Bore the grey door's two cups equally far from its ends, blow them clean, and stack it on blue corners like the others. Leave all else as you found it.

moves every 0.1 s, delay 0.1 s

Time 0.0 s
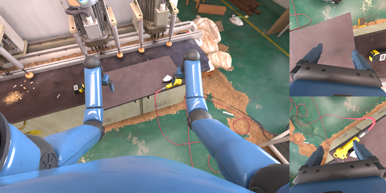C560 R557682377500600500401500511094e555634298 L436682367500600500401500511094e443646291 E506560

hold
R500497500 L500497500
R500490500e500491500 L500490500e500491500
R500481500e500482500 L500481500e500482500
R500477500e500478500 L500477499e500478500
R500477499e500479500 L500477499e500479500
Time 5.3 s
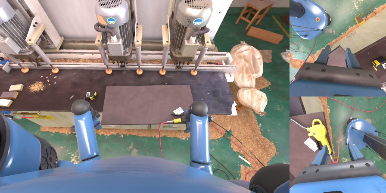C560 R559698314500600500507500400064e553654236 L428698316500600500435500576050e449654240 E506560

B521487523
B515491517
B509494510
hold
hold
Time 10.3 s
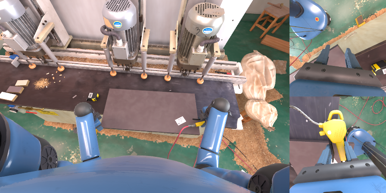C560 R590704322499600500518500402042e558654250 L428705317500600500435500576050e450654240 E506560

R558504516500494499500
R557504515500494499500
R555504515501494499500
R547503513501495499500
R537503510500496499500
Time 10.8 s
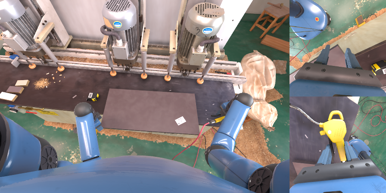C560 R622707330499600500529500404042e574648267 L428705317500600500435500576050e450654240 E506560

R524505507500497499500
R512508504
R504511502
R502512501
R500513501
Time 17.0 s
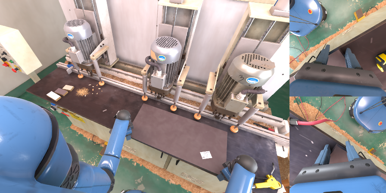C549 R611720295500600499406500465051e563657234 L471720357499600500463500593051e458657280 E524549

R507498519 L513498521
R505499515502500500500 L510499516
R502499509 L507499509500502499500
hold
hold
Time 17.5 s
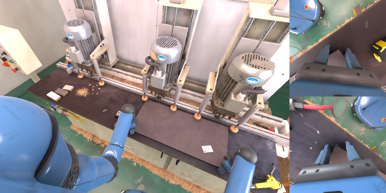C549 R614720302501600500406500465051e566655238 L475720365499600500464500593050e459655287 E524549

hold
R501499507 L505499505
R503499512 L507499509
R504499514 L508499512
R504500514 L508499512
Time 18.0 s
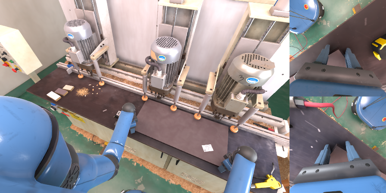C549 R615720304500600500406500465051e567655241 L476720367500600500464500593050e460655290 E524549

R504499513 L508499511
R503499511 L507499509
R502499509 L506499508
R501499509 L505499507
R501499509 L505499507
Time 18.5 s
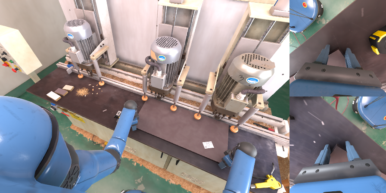C549 R617720309501600500406500465051e570653245 L478720372500600500465500593050e461653295 E524549

R501499509 L505499507
R501499507 L505499505
hold
hold
R501497500501500501506 L499497501501500499506
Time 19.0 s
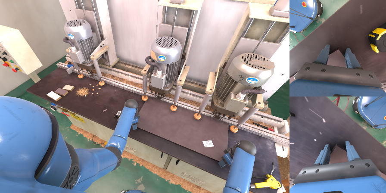C549 R618720310500600499406500465051e571653247 L479720374499600499465500594051e462652297 E524549

R502494495 L494494498
R502487493 L493485496
R500480494500500500506 L492477497500500500504
R497477496500499500500 L483473499503497498500
R493479499500497500493 L471473502507494495491
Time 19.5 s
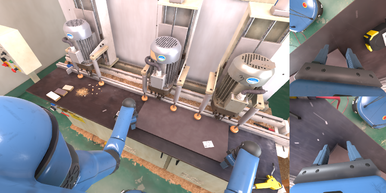C549 R618714307500600500406500465057e570653243 L476714372500600500465500594057e460653293 E524549

R486485503500495500500 L456478505511490492500
R480490507500494500489 L444483508515487490485
R477493509500493500500 L440485509516486489500
R475494509500492500494 L439484510516486490494
R475495509500492500500 L439483510516486490500
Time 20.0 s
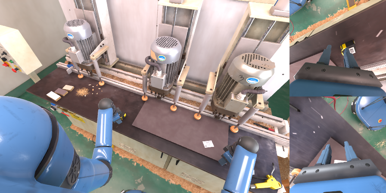C549 R610706310500600500410500456043e567654242 L451702375514596524446487583042e453656282 E524549

R475495509500492500493 L439483509517486490494
R475495509500492500500 L439483509517486490500
R475495509500492500494 L439482509516486490494
R475495509500492501500 L438481509516486489500
R474495509500492501493 L438482509516486489494
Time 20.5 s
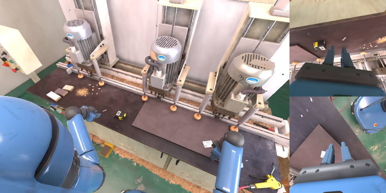C549 R596704315501600500418501442024e563655242 L416692381521579557422478559024e446656280 E524549

R474495510500492500500 L438482509516486490500
R475495510500492500494 L437481509516486490494
R476495509500492500500 L437481508516486490500
R475495509500492500496 L436481507516486490496
R475495509500492501500 L437480507516486489500
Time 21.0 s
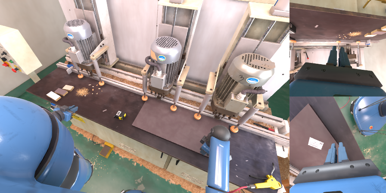C549 R582701320500600500428500430011e560655244 L381682385516553583406482529012e433653284 E524549

R476495509500492501495 L439481507516486490500
R478496509500493500500 L445483506514488491500
R482496507500494500500 L453486505512490492494
R490498503500496500500 L465489504509492494500
R497499501 L478493502506494497500
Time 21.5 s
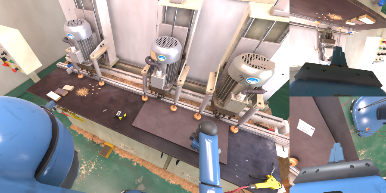C549 R569698325500600500439500420000e557654247 L347671389501524597400498501000e413644291 E524549

L490496501503497499500
hold
hold
hold
L500500500
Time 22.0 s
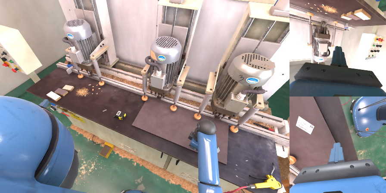C549 R568698325500600500440500420000e557654247 L343670389497520598400500497000e411643292 E524549

hold
B500501500
B501504500
B501509500
B501514500
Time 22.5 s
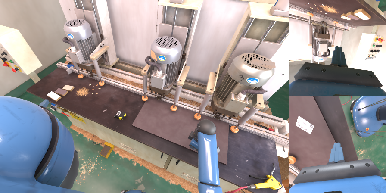C549 R568698325500600500440500420000e556654248 L343670390497520598400499497000e411643292 E524549

B502519500
B503523500
B503528499
B504531499
R500500500 B504535500
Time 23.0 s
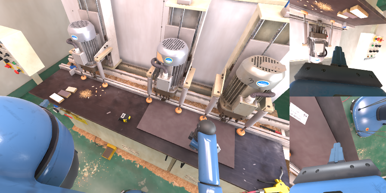C549 R568698325500600500440500420000e557654247 L343670389497520598400499497000e411643292 E524549

B504538500
B505542499
B506545499
B505548500
B505550500
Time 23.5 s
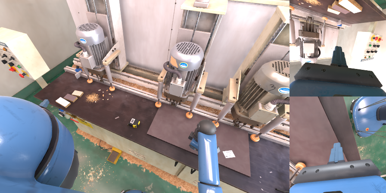C549 R568698325500600500440500420000e554654249 L343670390497520598400499497000e409643293 E524549

B506553500
B507554499
B507556499
B506557499
B506557500
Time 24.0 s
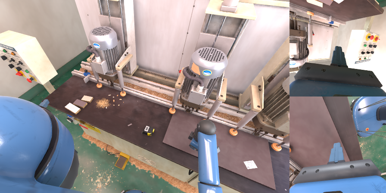C549 R568698325500600500440500420000e557654247 L343670390497520598400499497000e411643292 E524549

B507557500
B507558499
B506557499
B506556500
B506554500
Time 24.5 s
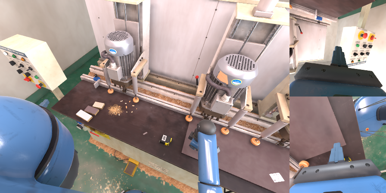C549 R568698325500600500440500420000e557654247 L343670389497520598400499497000e411643291 E524549

B506553499
B506551499
B506549500
B506546500
B505543499
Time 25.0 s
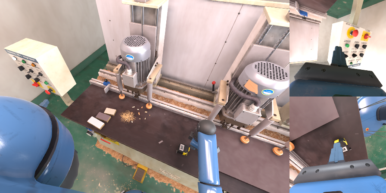C549 R568698325500600500440500420000e557654247 L343670389497520598400500497000e412643291 E524549

B504540499
B504537499
B506533498
B506529499
B505524499
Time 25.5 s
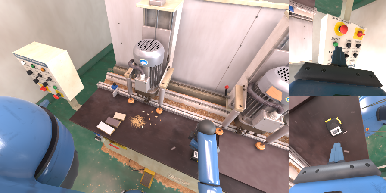C549 R568698326500600500440501420000e556654249 L342669390497519598400499497000e411643294 E524549

B503520500
L503497499500500500500 B501516501
B499511501
B498506500
hold
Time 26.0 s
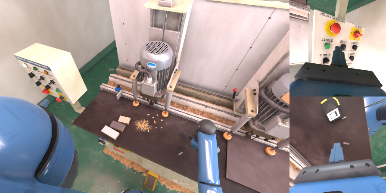C549 R568699325500600500440500420000e557654246 L343670389497520598400500497000e412642291 E524549

hold
hold
hold
hold
hold
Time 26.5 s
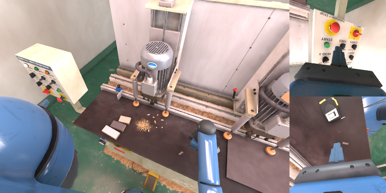C549 R568699325500600500440500420000e557654247 L343670389497520598400500497000e411643291 E524549

hold
hold
hold
hold
L505499509
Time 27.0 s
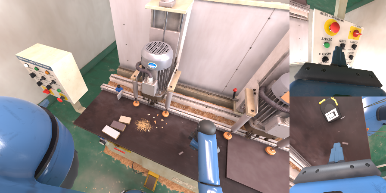C549 R568698325500600500440500420000e557654247 L343670390497520598400500497000e412643292 E524549

L509499518
L512499524
L513499527
L511499524
L509499518
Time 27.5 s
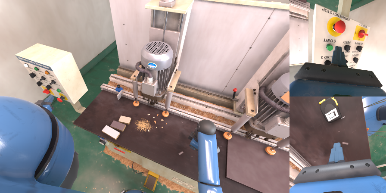C549 R568698325500600500440500420000e557654247 L348670400497520598400500497000e413641296 E524549

L507499513
L505499511
L505500511
L505500511
L506500511
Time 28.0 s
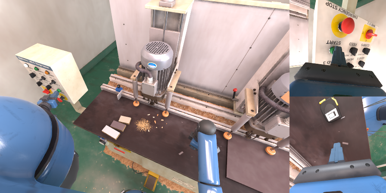C549 R568698325500600500440500420000e557654247 L351670408497520598400500497000e413640300 E524549

L506500513
L505500511
L503500508
L499500499
L494500488
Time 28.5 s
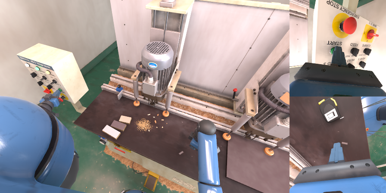C549 R569698326500600500440501420000e557654249 L353670411497520598400500497000e414639303 E524549

L490500474
L488501463499500500500
L498502460497501501500
L514504464494502501500
L535507473491502501500
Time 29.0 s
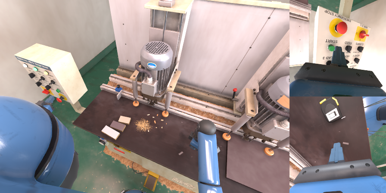C549 R568698325500600500440500420000e557654247 L349670395498522597400499498000e415644292 E524549

L551509483489503502500
L559511488488504503500
L562511488487504503500
L561510487487504502500
L560510486487504502500
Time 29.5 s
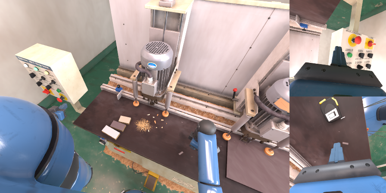C549 R568699325500600500440500420000e557654247 L376675384502543590400495504000e436655280 E524549

L559511486488504502500
L560511486488504502500
L561510487487504503500
L561510487487505503500
L560510486487505502500
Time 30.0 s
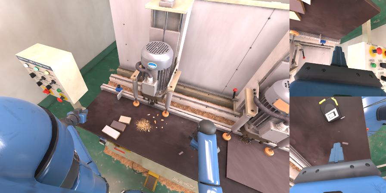C549 R568698325500600500440500420000e557654247 L409681376504564577401492512000e453658267 E524549

L559510486487504502500
L559510486487504502500
L559510485487504502500
L559509485487504502500
L560509486487504502500
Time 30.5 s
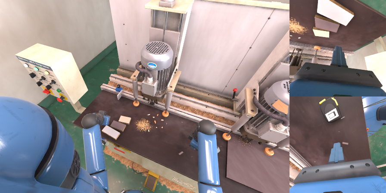C549 R568698325500600500440500420000e557654247 L446687367505583556403491522000e456658257 E524549

L560510486487504502500
L560510485487504501500
L560509485487504501500
L560509486486504502500
L560509486486505502500
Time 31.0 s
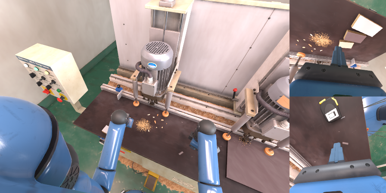C549 R568698325500600500440500420000e557654247 L475692359504593537405493530000e454658263 E524549

L561509486486505501500
L560508485487504501500
L558507485487504502500
L551506487488504501500
L543505490490503500500
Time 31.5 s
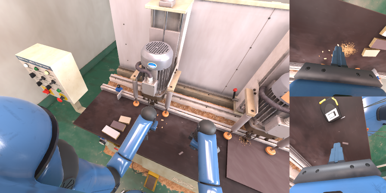C549 R568698325500600500440500420000e557654247 L508697351501599512407496538000e464656279 E524549

L531504493493502500500
L521502495495501500500
L511501497497501500500
hold
hold
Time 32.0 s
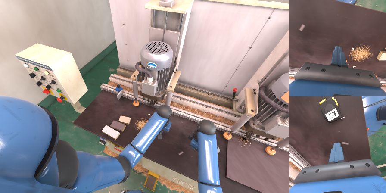C549 R568698325500600500440500420000e557654247 L523699347500600500409499541000e472654286 E524549

hold
hold
B500497500
B499492500
B498487500
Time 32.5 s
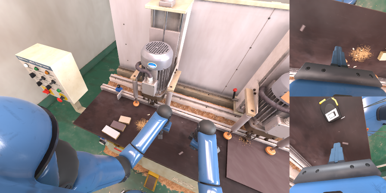C549 R569698325500600500440500420000e558654246 L524699347500600500409500541000e474654286 E524549

B498483500
B497478500
B497473500
B496469500
B496464499
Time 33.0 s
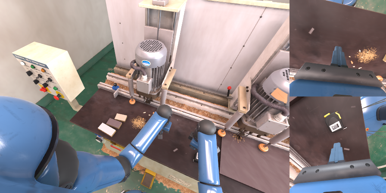C549 R568698325500600500440500420000e557654247 L523699347500600500409500541000e473654286 E524549

B496460498
B497457499
B496455499
B494452500
B493450501
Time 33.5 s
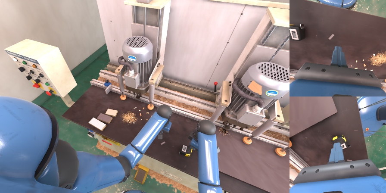C549 R569698325500600500440500420000e557654247 L523699347500600500409500541000e473654286 E524549

B493447501
B492445500
B492443500
B492442500
B493442500
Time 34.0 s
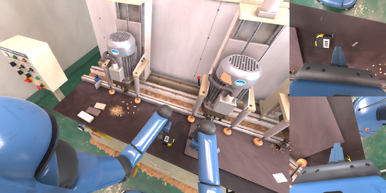C549 R568698325500600500440500420000e557654248 L523699347500600500409500541000e473654287 E524549

B493442500
B493441500
B493442500
B493443500
B493444499
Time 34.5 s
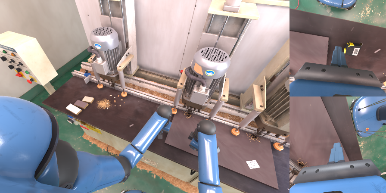C549 R568698325500600500440500420000e557654247 L523699347500600500409500541000e472654287 E524549

B493446499
B494449500
B494451500
B495454500
B495457500
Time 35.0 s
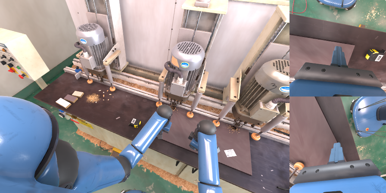C549 R568698325500600500440500420000e556654247 L523699347500600500409500541000e472654287 E524549

B495461500
B495464500
B496468500
B497473500
B497478500
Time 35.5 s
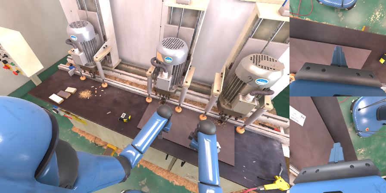C549 R568698325500600500440500420000e556654248 L523699347500600500409500541000e472654287 E524549

B498482500
B499486500
B499491500
hold
hold
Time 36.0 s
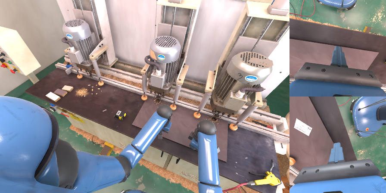C549 R568698325500600500440500420000e556654247 L523699347500600500409500541000e472654287 E524549

hold
hold
hold
hold
R504503508 L506503509
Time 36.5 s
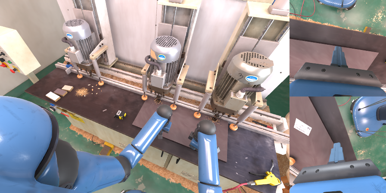C549 R568698325500600500440500420000e557654247 L523699347500600500409500541000e473654286 E524549

R507507519 L511508521
R510510530 L516512532
R513513537500499500500 L521515540500499500500
R515514541 L523516543
R515514542 L522516542
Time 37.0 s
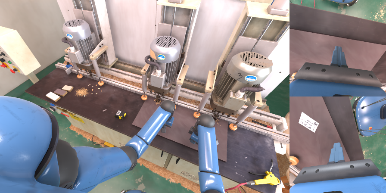C549 R573703337500600500440500420000e560650259 L530704360500600500409500541000e481648298 E524549

R514513538 L518514533
R512511533 L513511523
R508509524 L507509514
R505508514501499500500 L503509507
R503509507 L501510502
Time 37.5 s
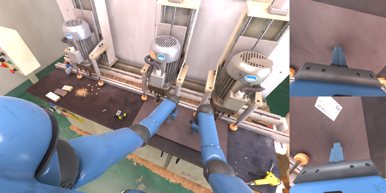C549 R580711357500600499441500419000e565634281 L539712376499600500409500540000e492633315 E524549

R501509503 L500510500
R501509502 L500511500
R500510501 L500511500
R500510501 L500508500500499500500
R500511500 L499509498
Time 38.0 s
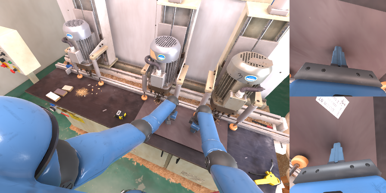C549 R581715359500600500441500419000e566631285 L540716378500600500409500541000e494631318 E524549

R497509494 L496509491
R493509484 L492509482
R489509473 L488509472
R485509465 L485509465
R483509460 L483509461
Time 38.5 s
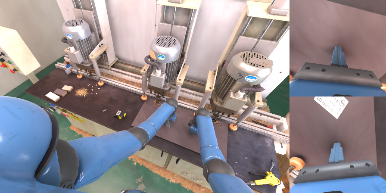C549 R578716354501600501441501419000e563638276 L537716371500600501408500540000e489639309 E524549

R483509460 L483509461
R484509462 L483509463
R485509463 L483509464
R485509463 L483509463
R484509462 L483509463
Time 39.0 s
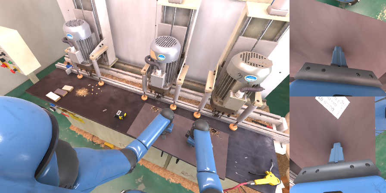C549 R569716334501600501441501419000e557652252 L528716351501600501408500540000e475653289 E524549

R485509464 L484509466
R487509468 L486509470
R490509475 L489509476
R493508481 L491507481
R496499488 L494497488
